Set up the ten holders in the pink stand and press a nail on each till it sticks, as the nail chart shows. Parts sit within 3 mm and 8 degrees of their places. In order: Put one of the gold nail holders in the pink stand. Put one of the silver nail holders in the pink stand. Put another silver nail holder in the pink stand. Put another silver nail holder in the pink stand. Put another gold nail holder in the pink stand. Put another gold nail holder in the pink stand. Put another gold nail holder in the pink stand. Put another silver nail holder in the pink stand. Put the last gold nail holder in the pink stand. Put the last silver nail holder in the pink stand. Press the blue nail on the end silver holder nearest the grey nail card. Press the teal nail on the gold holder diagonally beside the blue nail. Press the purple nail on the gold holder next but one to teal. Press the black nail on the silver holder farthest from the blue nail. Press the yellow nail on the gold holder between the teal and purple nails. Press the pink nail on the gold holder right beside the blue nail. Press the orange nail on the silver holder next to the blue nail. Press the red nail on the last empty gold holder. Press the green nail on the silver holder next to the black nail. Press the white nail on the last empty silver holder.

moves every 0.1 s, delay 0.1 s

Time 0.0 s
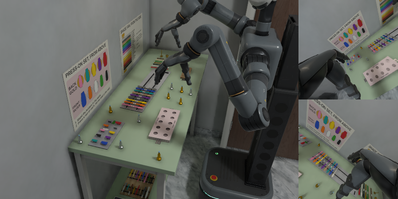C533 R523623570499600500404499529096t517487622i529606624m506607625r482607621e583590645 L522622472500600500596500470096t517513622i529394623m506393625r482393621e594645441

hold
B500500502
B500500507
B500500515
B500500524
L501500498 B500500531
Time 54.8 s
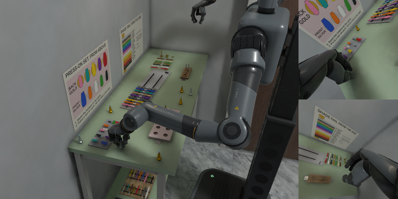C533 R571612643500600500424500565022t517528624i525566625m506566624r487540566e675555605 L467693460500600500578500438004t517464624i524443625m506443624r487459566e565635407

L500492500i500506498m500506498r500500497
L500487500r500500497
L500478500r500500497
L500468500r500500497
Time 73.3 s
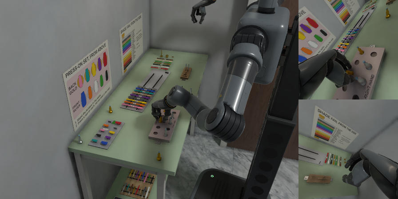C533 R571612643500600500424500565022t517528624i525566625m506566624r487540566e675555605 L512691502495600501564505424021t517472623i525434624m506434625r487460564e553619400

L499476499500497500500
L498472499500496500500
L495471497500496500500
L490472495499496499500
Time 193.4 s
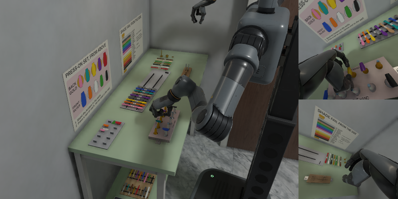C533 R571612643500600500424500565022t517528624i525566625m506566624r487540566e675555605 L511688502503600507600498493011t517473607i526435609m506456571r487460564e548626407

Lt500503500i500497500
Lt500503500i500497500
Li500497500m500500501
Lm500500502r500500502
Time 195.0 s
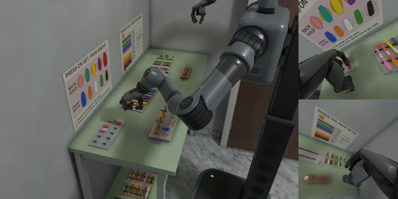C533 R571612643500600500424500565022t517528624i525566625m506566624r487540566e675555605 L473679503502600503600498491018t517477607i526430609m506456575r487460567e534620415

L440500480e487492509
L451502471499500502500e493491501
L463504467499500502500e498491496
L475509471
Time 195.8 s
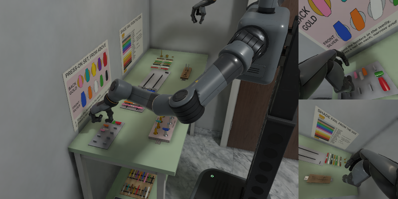C533 R571612643500600500424500565022t517528624i525566625m506566624r487540566e675554605 L442685486500600500599500490018t517477607i526430609m506456575r487460567e528616419

L500517498
L501510499
hold
hold
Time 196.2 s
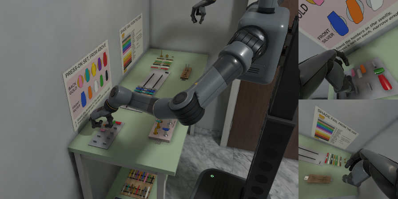C533 R571612643500600500424500565022t517528624i525566625m506566624r487540566e675554605 L441691485500600500599500490018t517477607i526430609m506456575r487460567e528620420

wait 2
L500506500t501499500i500501500
L499512501t501497500i500503499m500500499r500500499
L500513501t500499500i500501500m500499500r500500501
L500510500t500498500i500502500m500500499r500500499
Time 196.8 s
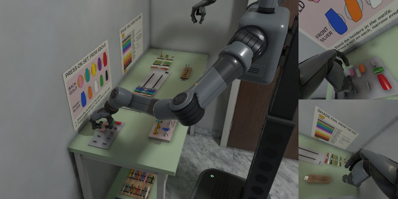C533 R571612643500600500424500565022t517528624i525566625m506566624r487540566e675554605 L441694485500600500599500490016t517476607i526431609m506456575r487460566e529621421

L500506500t500499500i500500501m500500501r500500501
L500502500i500502500m500501500r500500499
Li500500501m500500501r500500501
Li500499500
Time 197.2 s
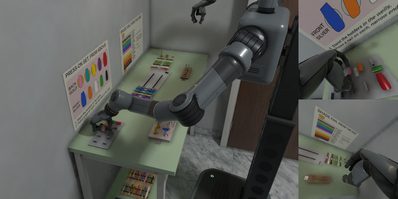C533 R571612643500600500424500565022t517528624i525566625m506566624r487540566e675554605 L441696485500600500599500490013t518475607i526433609m506456575r487460566e529622422

Lt500498500i500503500
Lt500496500i500505499
Li500505500
Lt500497500i500505500
Lt500501500i500501500
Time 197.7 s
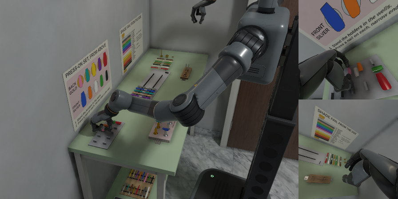C533 R571612643500600500424500565022t517528624i525566625m506566624r487540566e675554605 L441696485500600500599500490009t518472607i525437609m506456575r487460567e529622422

Li500501499m500500498r500500498
Lm500500497r500500497
Lt500498499i500502499
Lt500498500m500500498r500500498
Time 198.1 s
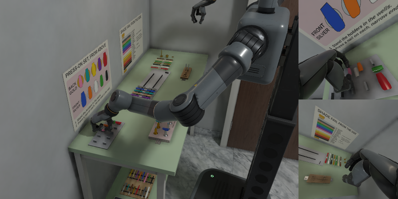C533 R571612643500600500424500565022t517528624i525566625m506566624r487540566e675554605 L441696485500600500599500490009t517473607i525438608m506456574r487460565e529622422

hold
Lt500499500m500500499
hold
hold
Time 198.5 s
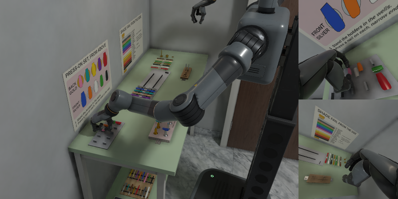C533 R571612643500600500424500565022t517528624i525566625m506566624r487540566e675554605 L441696485500600500599500490009t517472608i525438608m506456572r487460564e529622422

L500498500
L500494500
L500488500
L500483500
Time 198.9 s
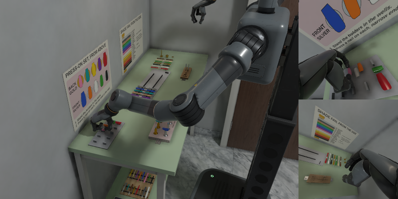C533 R571612643500600500424500565022t517528624i525566625m506566624r487540566e675554605 L441695485500600500599500490009t517472608i525438608m506456571r487460564e529622422

L501477500e497487492
L503471500e497484490
L510472500e501485487
L521476500500499500500
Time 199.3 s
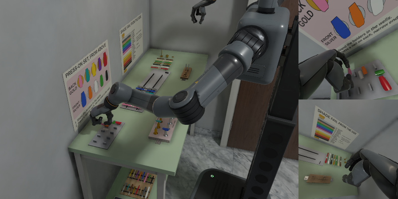C533 R571612643500600500424500565022t517528624i525566625m506566624r487540566e675555605 L442685485500600500599500490009t517472608i525438608m506456571r487460563e528617418

L537486500
L551494498
L560499496
L565500494500499499500e523485474
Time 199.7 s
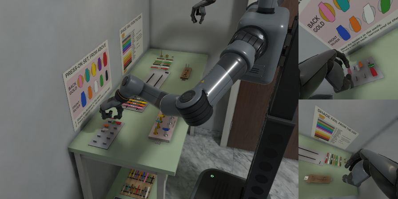C533 R571612643500600500424500565022t517528624i525566625m506566624r487540566e675555605 L457679485499600500600501491009t517472608i525438608m506456571r487460563e534612409

L567501493
L565501492
L557501493
L548502494
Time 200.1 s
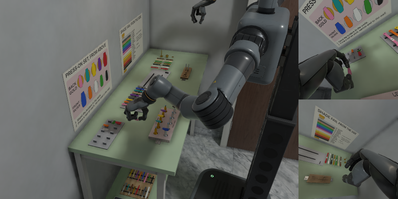C533 R571612643500600500424500565022t517528624i525566625m506566624r487540566e675555605 L485679482499600500600501492009t517472608i525438608m506456571r487460563e544606399

L537504495e512493492
L526506497e508497495
L515510498e506503498
L508513499e504507500
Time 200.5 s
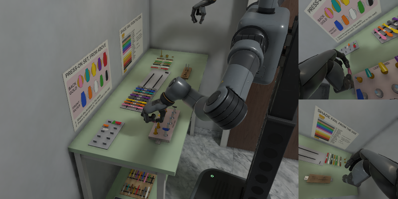C533 R571612643500600500424500565022t517528624i525566625m506566624r487540566e675555605 L502680480499600500600501492009t517472608i525438608m506456571r487460563e550603394

L503510500
hold
L500500500
hold
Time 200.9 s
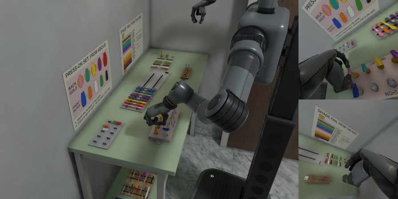C533 R571612643500600500424500565022t517528624i525566625m506566624r487540566e675555605 L504684479500600500600500491009t517472608i525438608m506456571r487460563e551605395

hold
hold
hold
L499504500504501499500
L498508500507503497500
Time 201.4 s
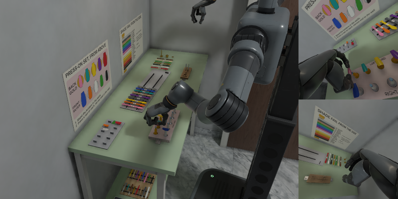C533 R571612643500600500424500565022t517528624i525566625m506566624r487540566e675555605 L504684480500600500600500491009t517472608i525438608m506456571r487460563e551605395

L499508499
L499507499
L500506500501500500500
L500504500
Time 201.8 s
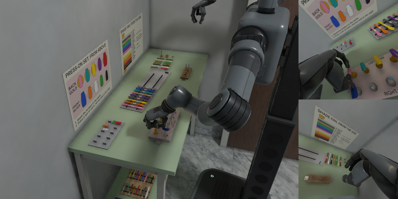C533 R571612643500600500424500565022t517528624i525566625m506566624r487540566e675555605 L504687480503600506599498489009t517472608i525438608m506456571r487460563e552604394

L500503500
hold
L500501500
L500499499
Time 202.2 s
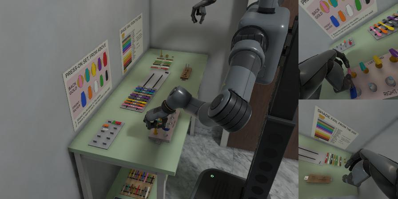C533 R571612643500600500424500565022t517528624i525566625m506566624r487540566e675555605 L504688480503600506599498489008t517472608i525438608m506456571r487460563e553605394

L500497500
L500495500
L500496500
hold
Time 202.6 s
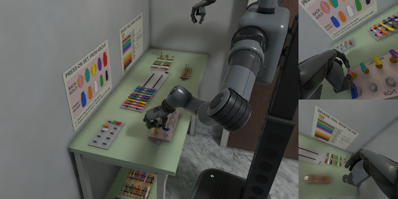C533 R571612643500600500424500565022t517528624i525566625m506566624r487540566e675555605 L504686480503600506599498489008t517472608i525438608m506456571r487460563e552604393

hold
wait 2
L500502500
L500504500
L500503500
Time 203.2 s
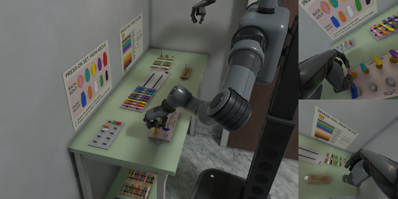C533 R571612643500600500424500565022t517528624i525566625m506566624r487540566e675555605 L504687480503600506599498489008t517472608i525438608m506456571r487460563e552604394

hold
hold
Li500501500
Lt499500500i500501500
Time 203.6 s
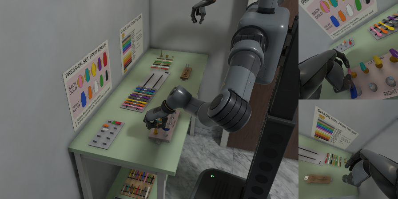C533 R571612643500600500424500565022t517528624i525566625m506566624r487540566e675555605 L504687480503600506599498489008t517472608i525438608m506456571r487460563e553604394

Lt500501500i500499500
Lt500502500i500498500
Lt500503500i500497500
Lt500504500i500496500
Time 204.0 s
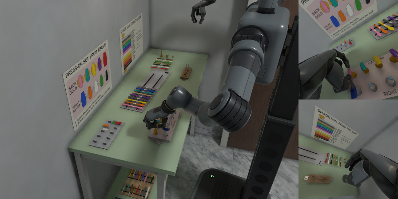C533 R571612643500600500424500565022t517528624i525566625m506566624r487540566e675555605 L504687480503600506599498489011t517474608i525437609m506456571r487460563e553604394

Lt500502500i500496500m500500501r500500501
Li500497500m500500502r500500502
L500495500i500498500m500500503r500500502
L500485500t501499500r500500502
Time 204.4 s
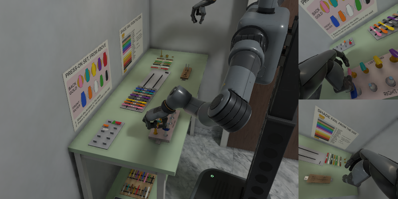C533 R571612643500600500424500565022t517528624i525566625m506566624r487540566e675555605 L504687480503600506599498489015t517476608i526433609m506456573r487460565e552604393

L494480501499500500500
L483483503
L471489506499501501500
L461494508499500501500e483508511
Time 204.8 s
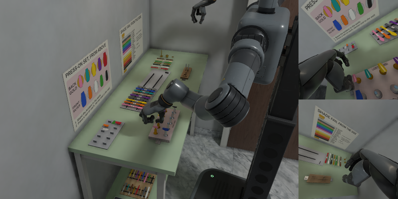C533 R571612643500600500424500565022t517528624i525566625m506566624r487540566e675555605 L499680480503600505599498489015t517476608i526432609m506456574r487460566e550600394

L452497510498500501500e478514516
L444499512
L438499514498500501500
L436499514
